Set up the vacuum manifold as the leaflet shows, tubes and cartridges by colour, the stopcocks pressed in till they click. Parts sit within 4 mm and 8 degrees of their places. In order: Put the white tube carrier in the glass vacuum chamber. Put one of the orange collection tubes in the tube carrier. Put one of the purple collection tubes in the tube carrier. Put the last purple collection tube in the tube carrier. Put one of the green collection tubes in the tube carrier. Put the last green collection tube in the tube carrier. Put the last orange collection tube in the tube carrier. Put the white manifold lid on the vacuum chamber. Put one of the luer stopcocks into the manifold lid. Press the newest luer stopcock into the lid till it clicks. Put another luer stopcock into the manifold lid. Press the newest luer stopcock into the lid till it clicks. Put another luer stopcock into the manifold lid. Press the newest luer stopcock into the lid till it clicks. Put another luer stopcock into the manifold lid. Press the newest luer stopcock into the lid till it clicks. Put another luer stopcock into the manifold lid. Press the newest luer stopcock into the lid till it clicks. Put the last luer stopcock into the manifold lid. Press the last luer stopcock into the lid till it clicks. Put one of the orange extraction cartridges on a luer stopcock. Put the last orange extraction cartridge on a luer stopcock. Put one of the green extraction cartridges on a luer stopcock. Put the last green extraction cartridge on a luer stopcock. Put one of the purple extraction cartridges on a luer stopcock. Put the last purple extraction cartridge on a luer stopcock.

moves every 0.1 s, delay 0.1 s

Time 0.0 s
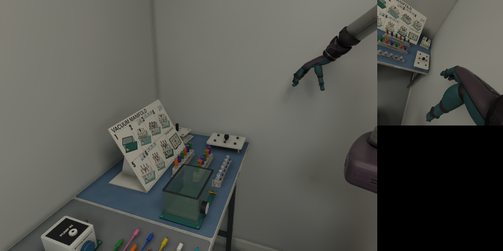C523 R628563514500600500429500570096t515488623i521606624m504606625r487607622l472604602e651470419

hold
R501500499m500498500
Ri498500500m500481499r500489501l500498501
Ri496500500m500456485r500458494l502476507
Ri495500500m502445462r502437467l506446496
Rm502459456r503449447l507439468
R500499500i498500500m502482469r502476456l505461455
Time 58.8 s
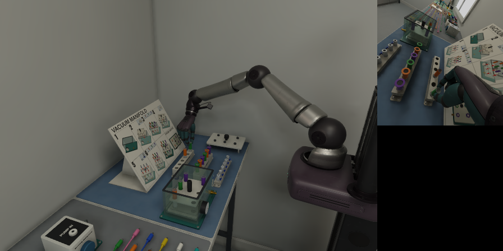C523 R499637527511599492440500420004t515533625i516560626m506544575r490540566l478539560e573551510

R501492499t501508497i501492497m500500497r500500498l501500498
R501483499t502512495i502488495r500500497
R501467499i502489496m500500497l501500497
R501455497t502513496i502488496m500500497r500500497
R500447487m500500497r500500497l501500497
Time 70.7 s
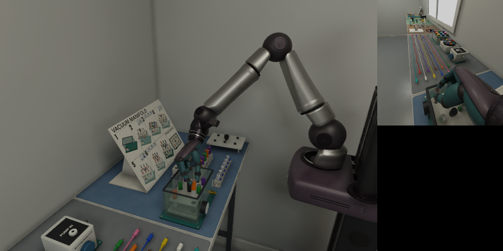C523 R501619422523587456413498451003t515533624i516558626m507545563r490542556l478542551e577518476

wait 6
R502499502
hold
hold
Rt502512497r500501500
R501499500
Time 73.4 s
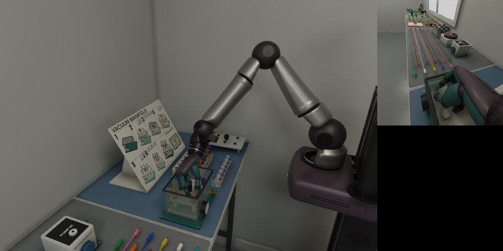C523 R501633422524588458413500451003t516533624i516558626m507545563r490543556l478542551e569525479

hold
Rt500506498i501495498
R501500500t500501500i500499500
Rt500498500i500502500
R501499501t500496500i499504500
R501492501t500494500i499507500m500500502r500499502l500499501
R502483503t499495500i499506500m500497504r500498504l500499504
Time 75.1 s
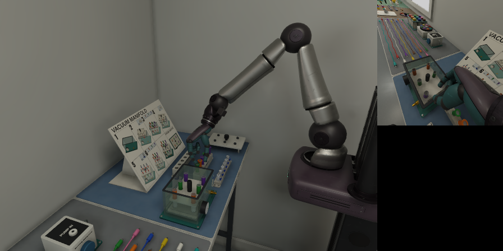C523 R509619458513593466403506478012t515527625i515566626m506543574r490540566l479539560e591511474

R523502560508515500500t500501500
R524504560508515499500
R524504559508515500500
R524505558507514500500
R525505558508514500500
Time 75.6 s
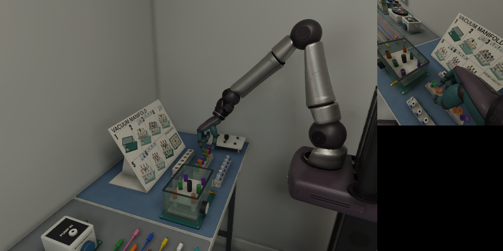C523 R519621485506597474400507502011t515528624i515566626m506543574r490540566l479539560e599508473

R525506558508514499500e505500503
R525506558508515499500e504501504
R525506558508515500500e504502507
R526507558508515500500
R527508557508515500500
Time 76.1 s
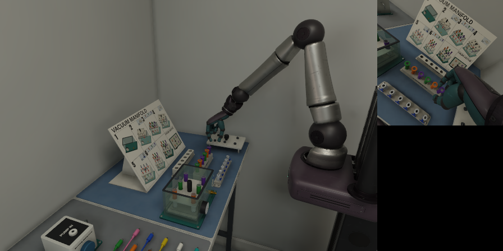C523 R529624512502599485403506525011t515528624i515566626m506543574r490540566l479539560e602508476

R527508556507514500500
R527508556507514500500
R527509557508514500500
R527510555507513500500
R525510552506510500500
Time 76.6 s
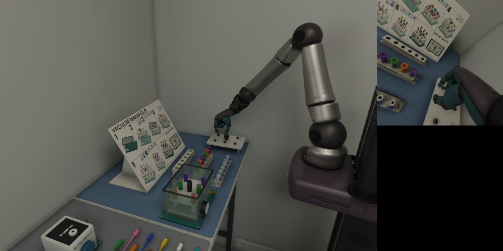C523 R541628538500600496411502546011t515528624i515566626m506543574r490540566l479539560e605511483

R523510545504506500500
R517509534502503500500
R512508522
R506505511
hold
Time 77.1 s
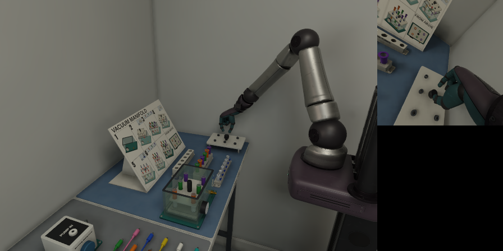C523 R549633555500600500415500553011t515528624i515566626m506543574r490540566l479539560e608516493

R501500500
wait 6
R500499498
hold
Ri501500500
hold
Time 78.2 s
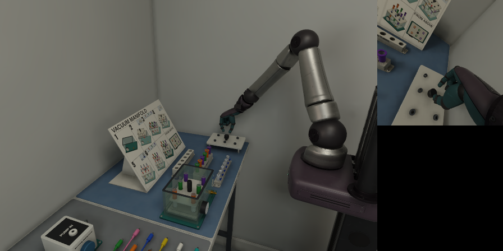C523 R549633555500600500415500553011t515528624i515566626m506543574r490540566l479539560e608517494

hold
Rt499492500i499507500
hold
Rt500494500
hold
hold
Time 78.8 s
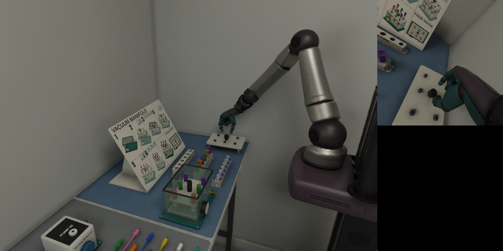C523 R549633555500600500415500553022t515521625i515572626m506543574r490540566l479539560e608517494

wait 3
R501501499
R501503498
R502508498500501499500
R501512499
R501515499
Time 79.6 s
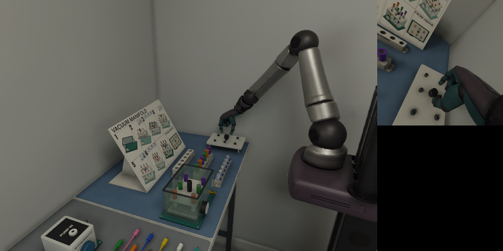C523 R549635555500600500415500553022t515521625i515573626m506543574r490540566l479539560e608517495

R501515499
R502512499
hold
hold
hold
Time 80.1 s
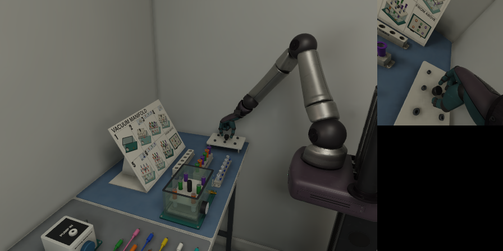C523 R549640555501600500415501553022t515521625i515573626m506543574r490540566l479539560e610520499

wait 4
R500500500t500506500i500493500
R500501500
Rt500506500i500493500
Rt500505500i500493500
Rt500505500i501493500
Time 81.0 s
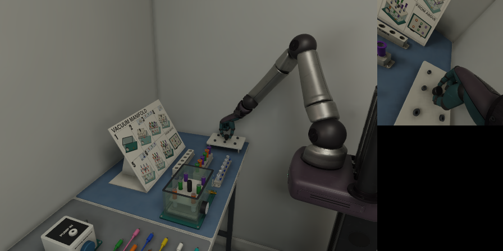C523 R549641555501600500415501553013t515526625i515566626m506543574r490540566l479539560e610521500

Rt500501499i500497499
Rt500507498i501491497r500500499l500500499
Rt501513496i502485495m500500497r500500497l501500497
Rt502519495i503482494
R500498499m501500497r500500497l501501497
R499491498500499501500m501500497r500500497l501500497
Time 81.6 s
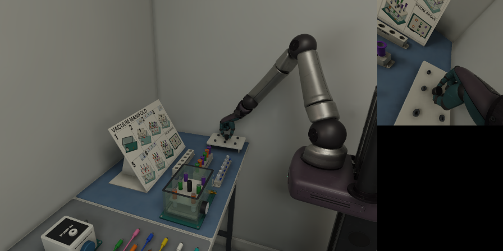C523 R549641555501600500415501553010t516528624i516562626m506543571r490540563l479539557e610521500

R496483495501498501500t501518495m500500497l500500498
R490472487501494500500m500500497r500500497l500500498
R483465478500490500500
R475463469500485500500m500500497r500501497l500501498e485481467
R471465462500481500500
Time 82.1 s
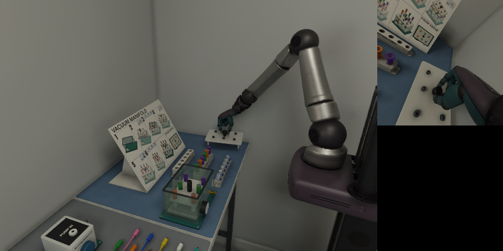C523 R545631550500600500411500546010t515528624i516563626m507543567r490540559l479540554e608516493

R468469457500478500500
R467472454500478500500m500501498r499501498l500501498
R467475452500478500500
R467477451500477500500
R468479449500477500500t502518495m500501498r500502499
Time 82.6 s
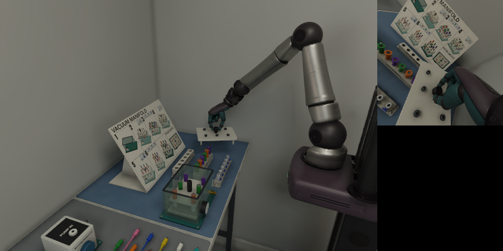C523 R530619531500600501401500515010t515528624i516563626m507544564r490542556l478541551e604510481

R469481449499478500500
R470483447499478500500
R471485446500478500500
R472486444500477500500
R474487443500477500500
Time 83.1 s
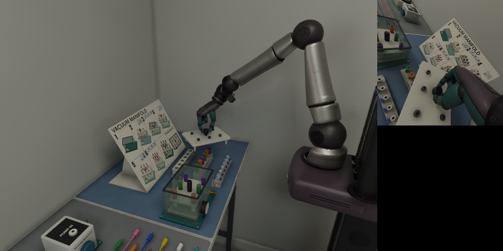C523 R516611508500600501402501480011t515528624i516563626m507545562r490543556l478541551e602508476

R475488443500478500500
R476490442500478500500
R478491441499478500500
R480493440499478500500
R483494439499478500500t503518494
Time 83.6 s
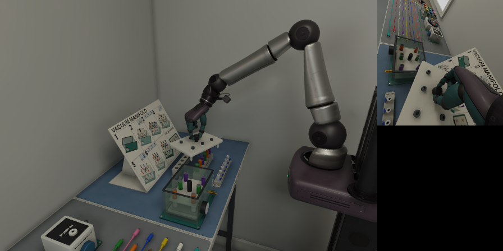C523 R505607482501600501415501448011t515528624i516563626m507545562r490543556l478541551e597509473

R485496438500478500500
R487497438500478500500
R490499439500479500500
R494501445500482501500
R497503451499486501500e485504493
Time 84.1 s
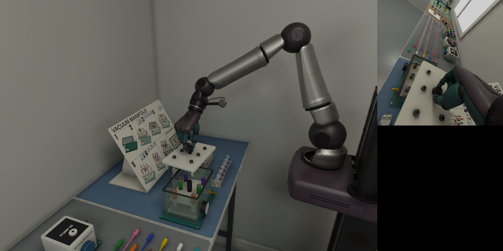C523 R498606454501600501437501423011t516528624i516563626m507545562r490543556l478541551e590510472

R501504460499491500500
R502505467499495500500
R503505477500497500500
R503504486
R503502493
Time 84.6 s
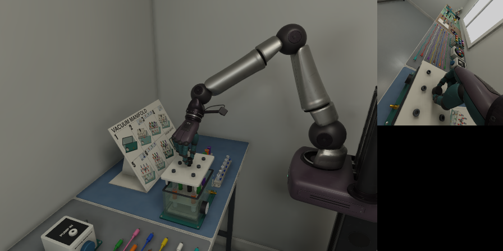C523 R498609438500600501446501416011t516528624i516563626m507545562r490543556l478541551e585512469

hold
hold
hold
hold
hold
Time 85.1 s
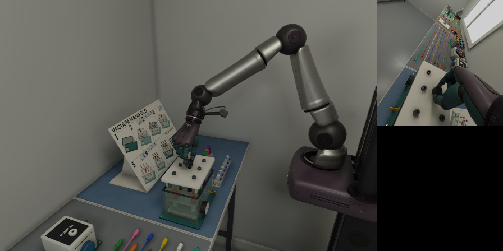C523 R498610437500600501447501415011t516528624i516563626m507545562r490543556l478541551e585512469

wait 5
R502499501
hold
hold
hold
R501499502499501501500
R501500502499502501500
R501505502
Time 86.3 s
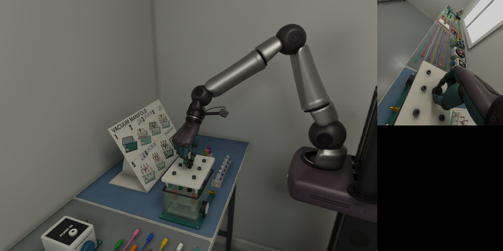C523 R498610437500600501446501416011t516528624i516563626m507545562r490543556l478541551e585512469

R501510500
R501517500
R502520500
R502519500
R502514501
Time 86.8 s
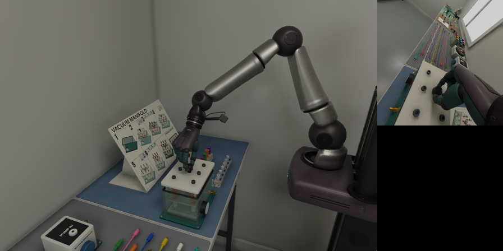C523 R498616438500600500445500416011t516528624i516563626m507545562r490543556l478541551e582513471

R501508500
hold
hold
hold
R502499501
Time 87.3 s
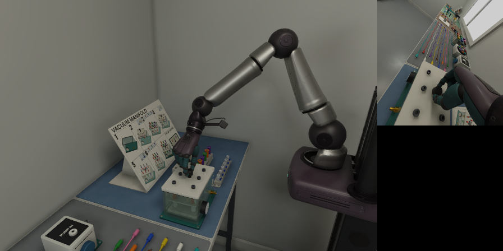C523 R498620438500600500445500416010t516528624i516563626m507545562r490543556l478541551e580515472

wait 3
Rt502513497i502487496
Rt500504499i500495499
Rt500499500i500501500
R501497500t500497500i500503500
R501492500t500496500i500505500
R502485501
R505477504500502500500i500504500m500500501r500499501l500500501
R510474508500504500500t500501500m500499505r500498504l500499503
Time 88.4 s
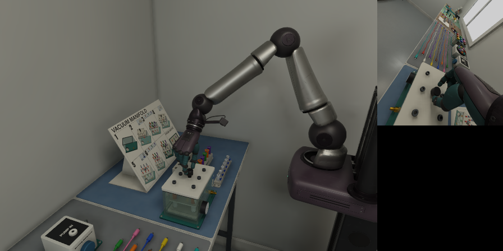C523 R498617438500600500445500416018t516524624i516568626m507545562r490543556l478541551e582514472

R520480517500509500500i500501500m500498507r500499503l501497504
R530491527500513500500t499501500i499500500m500498507r500498506l501498505
R537503535500517500500m500500506r500499504l500499503
R540511539500519500500m500500502r500500504l500500502
R540518541500519500500m500500502r500500503l500500502
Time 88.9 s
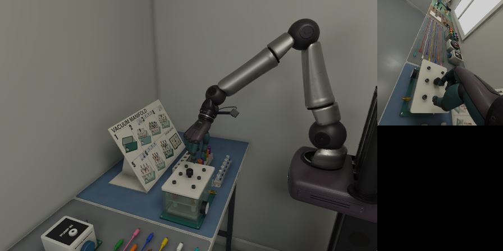C523 R509612448499600500431500427017t515524624i515570626m507543571r490541562l478539556e594508468

R540522541500519500500m500500502
R537528539500519500500r500500502l501500502
R534534536500518499500m500501502r500500502
R527543530500512499500
R520549523l500500501e489519545
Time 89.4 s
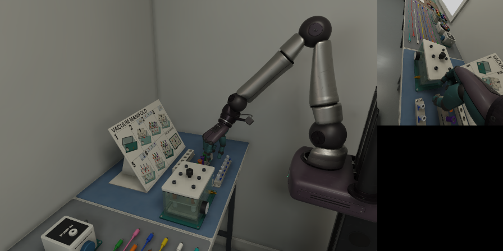C523 R525624465500600500413499450017t515524624i515570626m507544574r490541566l479539559e604506469

R512550514501502500500
R506546507
R503535502
R502524500
R501512499
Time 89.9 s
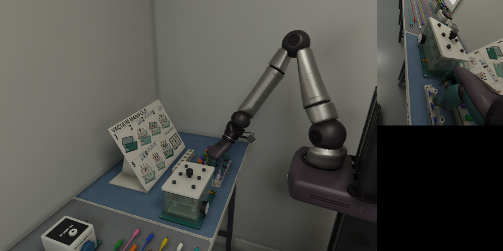C523 R529644470500600500412500453017t515524624i515570626m507544574r490541566l479539560e599517491

hold
hold
hold
R501500500
hold
hold
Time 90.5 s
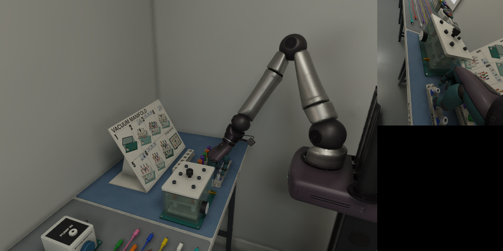C523 R529646470500600500412500453017t515524624i515570626m507544574r490541566l479539560e599521496

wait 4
R500500499
hold
hold
R501499500
hold
hold
R501500500t500505500i500493500
hold
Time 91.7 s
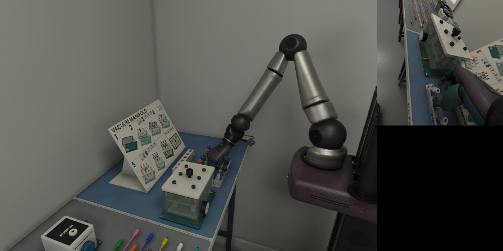C523 R529646470500600500412500453017t515524624i515570626m507544574r490541566l479539560e599521496

Rt500505500i500492499
Rt500504500i501492499
Rt500504500
Rt500504500i501496500
Rt500502500
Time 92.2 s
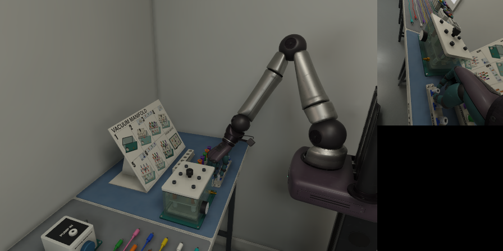C523 R528646470500600500412500453005t515531624i516559625m507544574r490541566l479539560e599521496

Rt500503499i500496499r500500499l500500499
Rt501507498i501492497m500500497r500500497l501500498
R501499500l501500497
R501492500t501509497i502491497m500500497r500500497
R500482499i501493498m500500497r500500497l501501497
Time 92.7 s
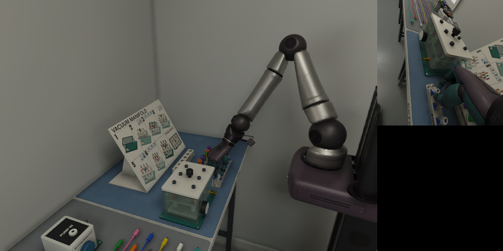C523 R528646470500600500412500453003t515532624i516557625m507544572r490541564l479539558e599521496

R498467497m500500497r500500497
R494455496t500508498i501492497m500500497r500500497l500500498
R486446493t500507498m500500497r500500497l500500498
R478443488
R469447482m500500497r500501497l500501498
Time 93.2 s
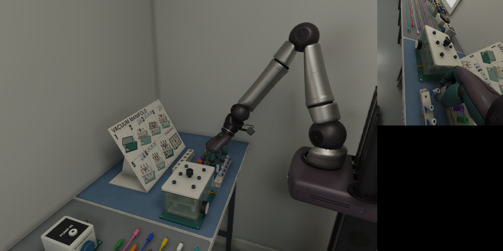C523 R526632469500600501412500453002t516533624i516557625m507544568r490541560l479539554e602509478

R463453476
R457462470m500500497
R454470466r499501498l500501499
R453479461
R453485457
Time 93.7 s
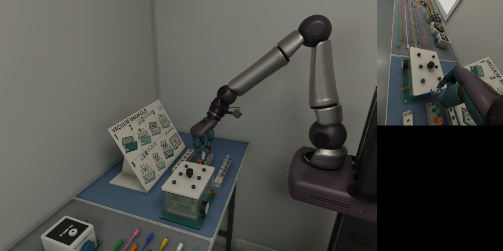C523 R509612458500600501412500453002t516533624i516557625m507544564r490542557l479540552e600505463

R456491452
R459496450
R466503450
R472508455
R483513468
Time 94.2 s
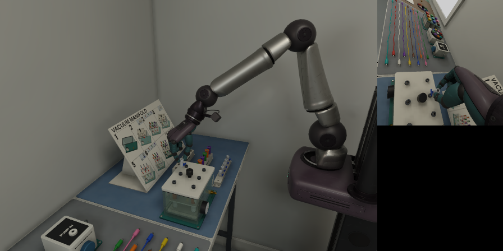C523 R489609437500600501412501453002t516533624i516557625m507544563r490542556l478541551e586509458

R492514482
R499511494
R501505499
hold
hold
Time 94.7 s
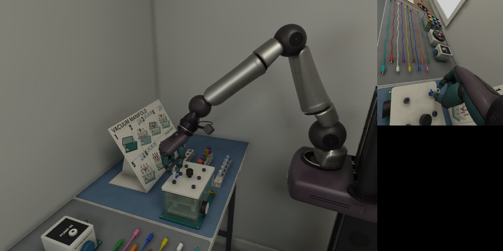C523 R485614428500600501412500453002t516533624i516557625m507544563r490542556l478541551e579511456

hold
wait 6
R501499501499495501500
R501499501498491501500
R501499502497488501500
R501500502498488500500e494506515
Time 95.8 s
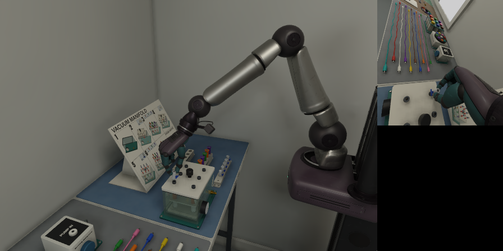C523 R484614428499600499415499447002t516533624i516557625m507544563r490542556l478541551e579512459

R501502501499492500500
R501504500499496500500
R502505500
R502506501
hold
